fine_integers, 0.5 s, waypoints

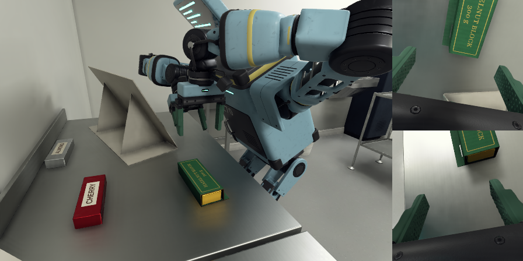R 352 138 101, -1 67 -74, 100 0 -1, 78. L 377 262 152, 1 -1 -100, 100 2 1, 100. Base. Camera 596 773 371, -35 -86 -38, -93 37 1
35158,13766,10140,-17889,-17847,-6838,7774,37719,26235,15153,21939,22316,-40,10021,0,0,0

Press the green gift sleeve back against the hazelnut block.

done
